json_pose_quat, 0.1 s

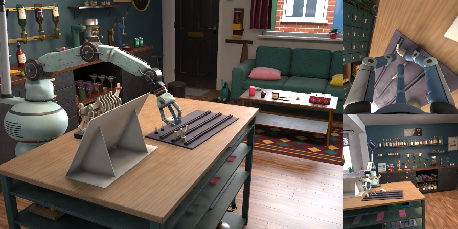R 25 -826 103, -7 -54 -84, 11 83 -54, 23, tips 0 -20 146, 17 10 147, -17 10 147. Base. Camera -1413 -1530 683, 85 43 -32, 45 -89 0
{"arm": {"position": [0.025, -0.826, 0.103], "rotation": [0.018, -0.063, -0.957, 0.282], "gripper": 0.023, "thumb": [0.000, -0.020, 0.146], "index": [0.017, 0.010, 0.147], "middle": [-0.017, 0.010, 0.147]}, "base": [0.000, 0.000, 0.000]}

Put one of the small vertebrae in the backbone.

{"arm": {"position": [0.025, -0.826, 0.083], "rotation": [0.018, -0.064, -0.957, 0.282], "gripper": 0.024, "index": [0.017, 0.011, 0.147]}}
